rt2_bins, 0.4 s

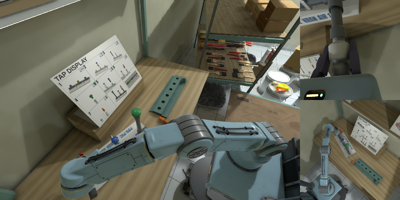R 671 423 142, 53 -15 -84, 27 96 0, 36. Camera 337 430 723, 33 -56 -76, -88 -47 -4

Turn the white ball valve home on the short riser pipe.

0 128 129 126 127 127 128 70
